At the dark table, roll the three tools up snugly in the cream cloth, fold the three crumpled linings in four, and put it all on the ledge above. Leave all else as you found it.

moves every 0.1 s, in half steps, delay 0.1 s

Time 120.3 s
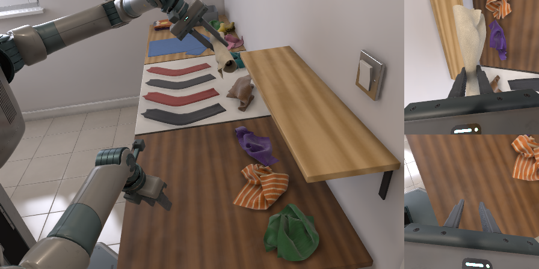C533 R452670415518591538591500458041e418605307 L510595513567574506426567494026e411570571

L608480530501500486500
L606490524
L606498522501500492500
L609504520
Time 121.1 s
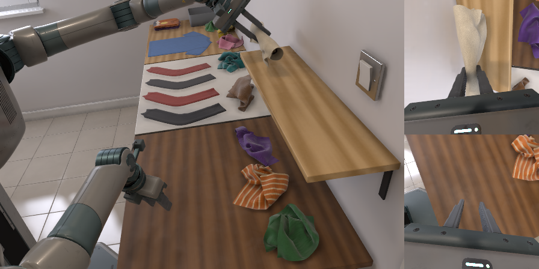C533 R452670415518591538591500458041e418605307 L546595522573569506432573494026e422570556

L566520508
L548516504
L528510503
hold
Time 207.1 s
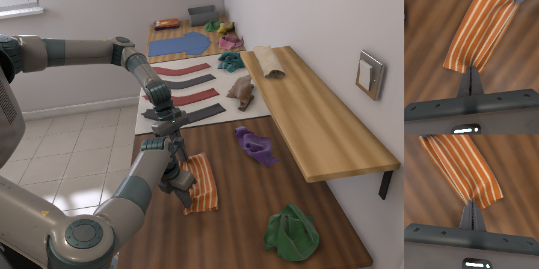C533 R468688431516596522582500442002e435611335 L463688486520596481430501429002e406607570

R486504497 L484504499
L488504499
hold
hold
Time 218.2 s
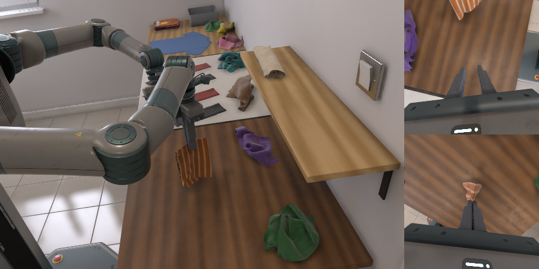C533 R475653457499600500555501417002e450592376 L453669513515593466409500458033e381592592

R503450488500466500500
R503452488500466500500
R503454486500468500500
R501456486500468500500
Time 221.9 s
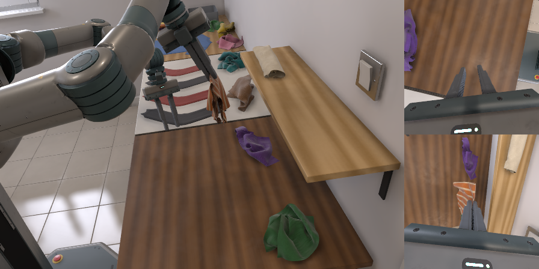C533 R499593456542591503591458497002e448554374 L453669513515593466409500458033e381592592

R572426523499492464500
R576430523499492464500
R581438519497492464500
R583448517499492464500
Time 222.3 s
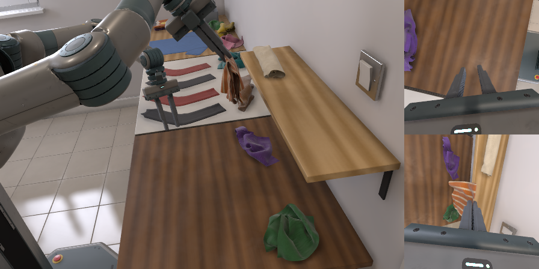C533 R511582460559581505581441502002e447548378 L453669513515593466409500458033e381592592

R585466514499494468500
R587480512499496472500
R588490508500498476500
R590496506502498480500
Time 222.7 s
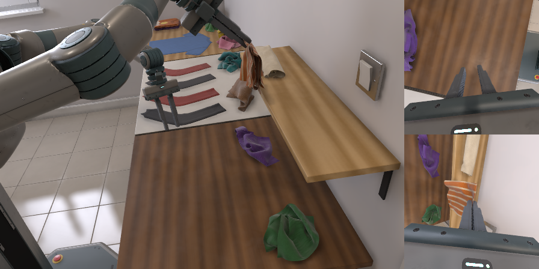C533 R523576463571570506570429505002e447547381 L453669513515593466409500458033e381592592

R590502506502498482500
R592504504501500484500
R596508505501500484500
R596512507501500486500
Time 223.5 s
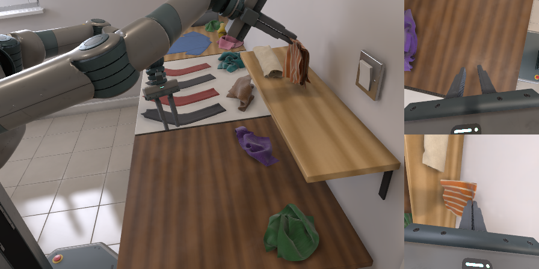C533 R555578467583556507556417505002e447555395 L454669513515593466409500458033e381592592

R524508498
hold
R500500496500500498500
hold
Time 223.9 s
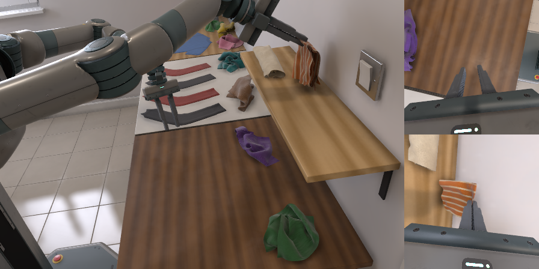C533 R561580467584553508553415504002e447557399 L453669513515593466409500458033e381592592

R496498498
hold
hold
R506498499500500498500
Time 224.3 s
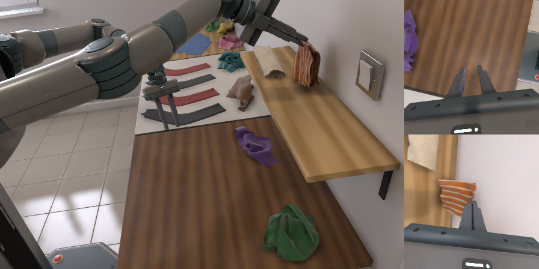C533 R561580467584553508553415504002e447557399 L453669513515593466409500458033e381592592

R516498499500500496500
R526502502501500494500
R532502503501500490500
R530508503501502488500
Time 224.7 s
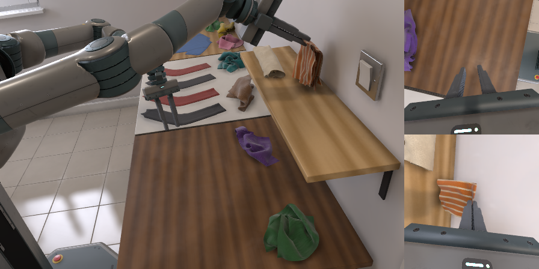C533 R563580467585552508552415504002e447558402 L453669513515593466409500458033e381592592

R522512502501502486500
R504520498501500488500
R486526497
R472528494
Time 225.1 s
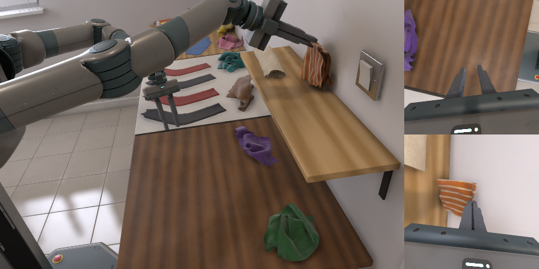C533 R568583468588546507546411504002e446561405 L453669513515593466409500458033e381592592

R465528493
R456524494
R454520494500500498500
R453518492
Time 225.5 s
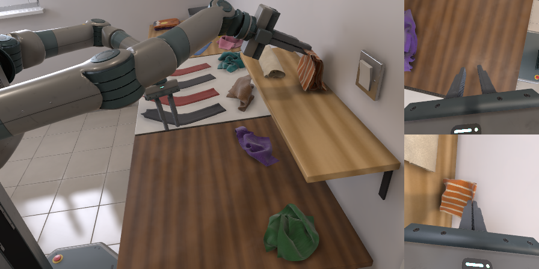C533 R564587468589545508545411504002e448563397 L453669513515593466409500458033e381592592

R452518494
R455520492500500496500
R456524494
R458526494501500494500
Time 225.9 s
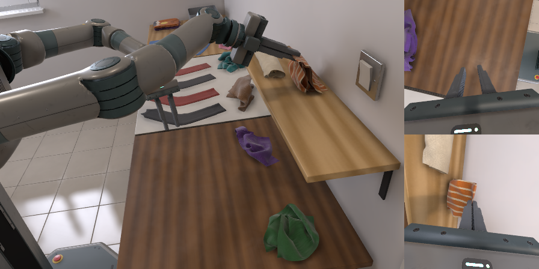C533 R556591467590544508544410504002e450564390 L453669513515593466409500458033e381592592

R458528494
R460530494501500494500
R462530495501500494500
R464532495501500494500
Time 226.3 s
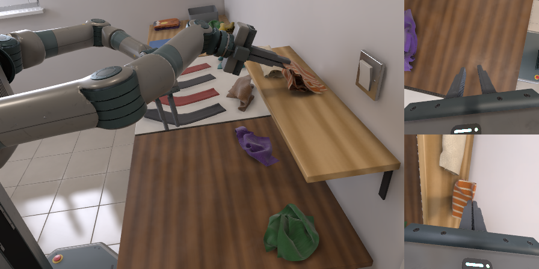C533 R550596467591541508541409504002e450567384 L453669513515593466409500458033e381592592

R466532495501500494500
R468536495501500494500
R470536495501500494500
R474534496501500494500
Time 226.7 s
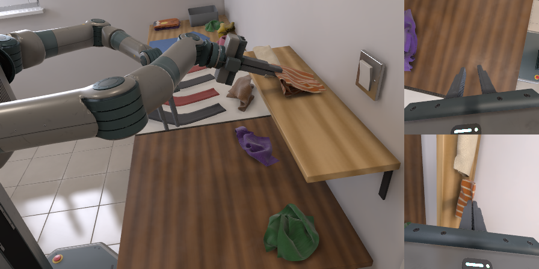C533 R545601466592538508538407504002e451571381 L453669513515593466409500458033e381592592

R478530494503502494500
R482524494
R488518497500500496500
hold
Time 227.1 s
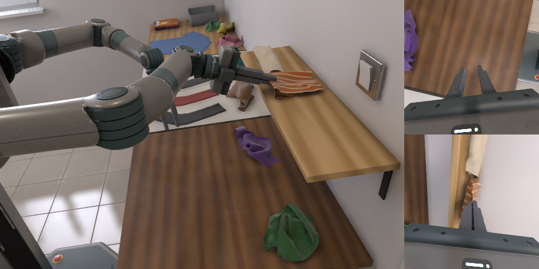C533 R541607466593535508535406503002e451575380 L453669513515593466409500458033e381592592

R494504497
hold
hold
hold
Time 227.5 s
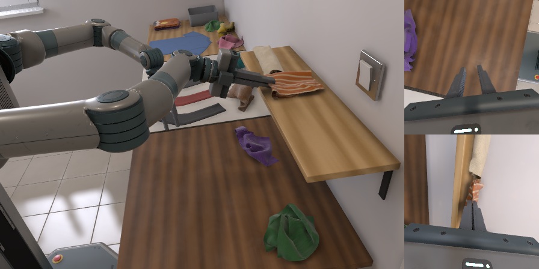C533 R541608466594534508534406503002e451576379 L453669513515593466409500458033e381592592

hold
hold
R498496498
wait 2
R494498497
R492502495e502498504
R490504495e500488504
R490506495e500484504
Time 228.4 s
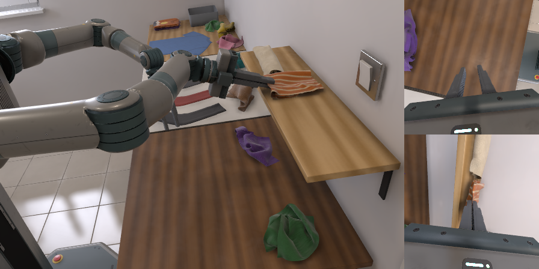C533 R540609466594534508534406503002e451576379 L453669513515593466409500458033e381592592

hold
hold
hold
hold
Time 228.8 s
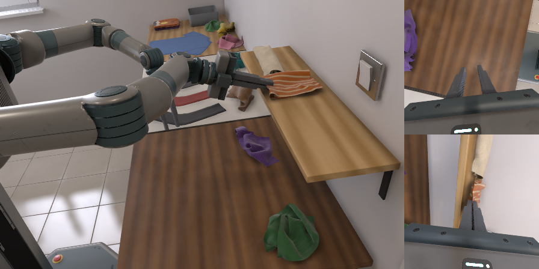C533 R539610465594534508534406503002e451573379 L453669513515593466409500458033e381592592

R498492498502500502512
R500488500501500506519
R494486497501500510500
R482494496499500514500
R458494494499500516500
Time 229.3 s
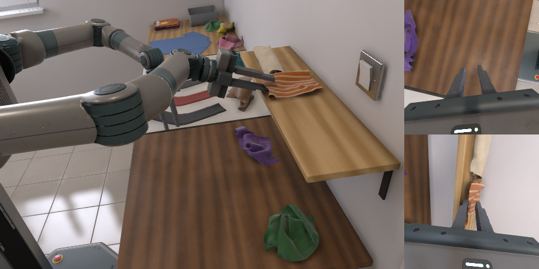C533 R539609466593537508537407503021e451572379 L453669513515593466409500458033e381592592

R436498492498502518504
R425498487498500520500
R425498481498500522500
R430492470498500522500
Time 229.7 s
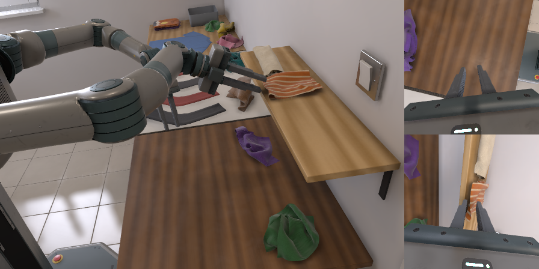C533 R531608465589546508545411503025e451569377 L453669513515593466409500458033e381592592

R435490462498500522504
R438490452498500522500
R443490447498500522500
R447492447500502522500
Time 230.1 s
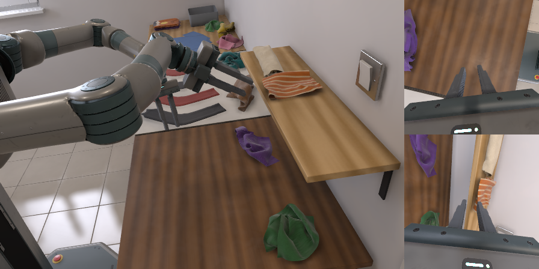C533 R521607460583556508556417504029e450565371 L453669513515593466409500458033e381592592

R451494447502502520500
R454496450506504521500
R456500450510506521503
R458502450514508521500
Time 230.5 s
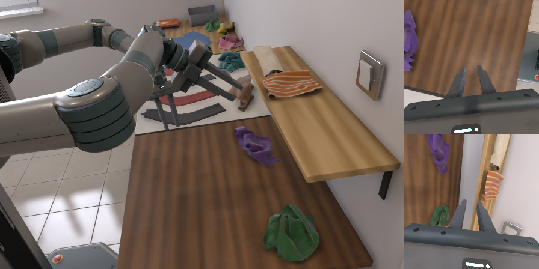C533 R512607451575565507565424503029e449562362 L453669513515593466409500458033e381592592

R460506448514510521500
R462508448516510522500
R465510447514508521500
R465512447516508520500e485512442
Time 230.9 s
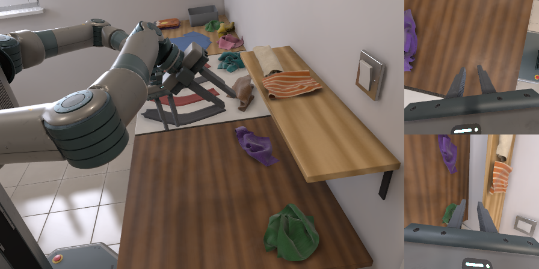C533 R506608443568573510574433494032e447563353 L453669513515593466409500458033e381592592

R467514447514508519500e483510440
R469518445514508519500
R471518443514508521500
R475522444516508522500
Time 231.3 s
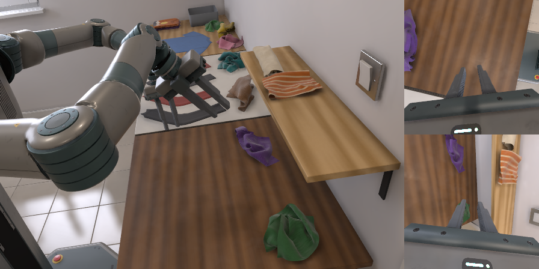C533 R501610435560579513580442485032e444565343 L453669513515593466409500458033e381592592

R477522444516508522500
R483522448514508519500
R486520455511506515500
R489516465509504513500
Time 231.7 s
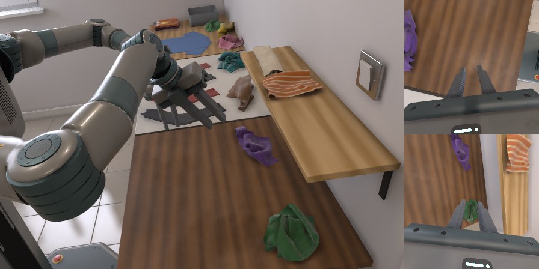C533 R497614426551584518585454477032e441569333 L453669513515593466409500458033e381592592

R492512473507504509500
R496506482
hold
R496500496
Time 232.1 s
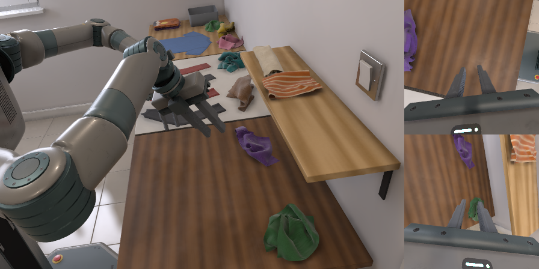C533 R496616421546586521587460473032e438571328 L453669513515593466409500458033e381592592

hold
hold
hold
R496500498500500502500 L502498498498496498500
R496502496502500504500 L506498497498490498500
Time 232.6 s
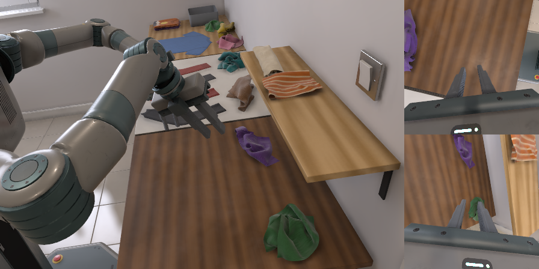C533 R496617421546586521587460473032e438571327 L453669513515593466409500458033e381592592

R494506495501502506500 L510498497496484496500
R495510493503504508500 L516498497496476496500
R493514493503504512500 L526498496497470494500
R489518493505504514500 L535498495495464493503
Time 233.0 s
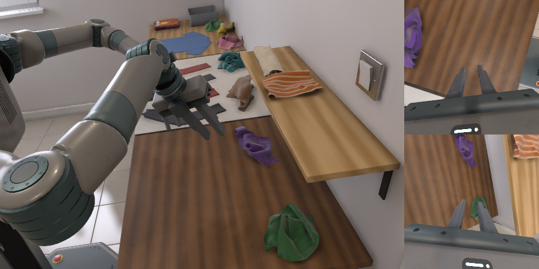C533 R496618420543588521589464471032e438572327 L456669512520592466414501449033e380593592

R489522493505506514500 L541500494495460491500
R487526493505506514500 L547500494495458491500
R487528493505506516500 L551500495495456491500
R485532493507506517500 L555500495495456491500
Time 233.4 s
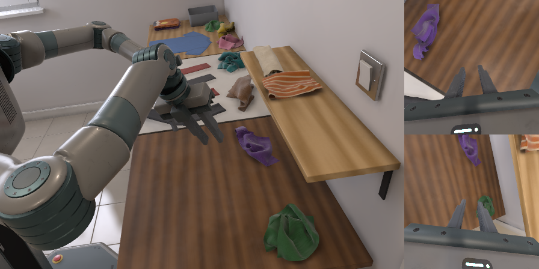C533 R494622420536591522590472468032e438574327 L463669512531590470427502432036e381595591

R485534493507506517500 L557500495495458491500
R485534493507506517500 L561500495495458491500
R485534493505506514500 L563502496495458491500e534522475
R482536494505506514500 L565502494495458491500e539522471
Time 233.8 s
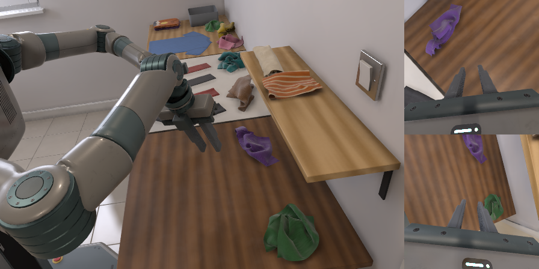C533 R492628419528593524591482464032e437577326 L472670511542588476446502416036e385598588

R482538494505506514500 L569502494495458490500e541524468
R482540494505504516500 L571502494495456490500
R480542494505504516500 L573502494495456490500
R480542494505506516500 L573502494495456491500
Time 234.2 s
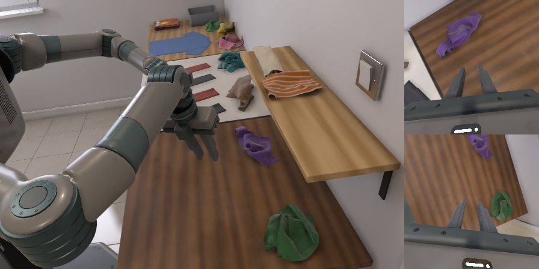C533 R489634418520594526592491461032e437580325 L484670510551585484468502405036e391602584

R480542496505506514500 L575502493495458491500
R480544496503506512500 L577502493497458490500
R480548498501506508500 L583504493499458490500
R478552498500508504500 L591504494501458488500e565528426
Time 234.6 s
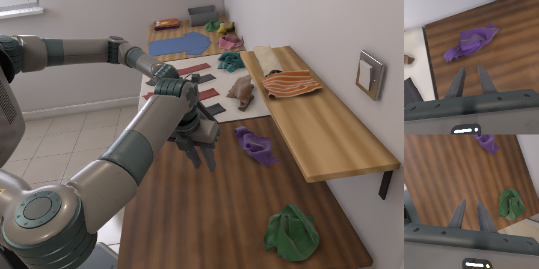C533 R486642417514595527591499458032e436585325 L497671510557582495491500400036e399607576

R476556498498508502500 L599506493501458488500e572522416
R474558498498508502500e494524497 L605506491503458488500e575524404
R472562497498506502500 L609510492503458488500e574524394
R474562498498508502500 L609512494503458488500
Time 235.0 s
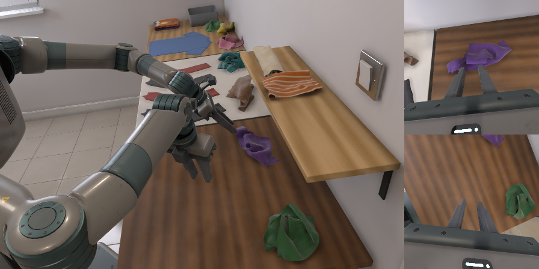C533 R483651417513596526589500454032e435589324 L513673509561579509515500401036e409611563

R474558498498508502500 L609516494501460490500
R474556498498510502500 L605520495501464494500
R476546498498512500500 L591526496500474500500
R478536498500514500500 L577532497498484504500
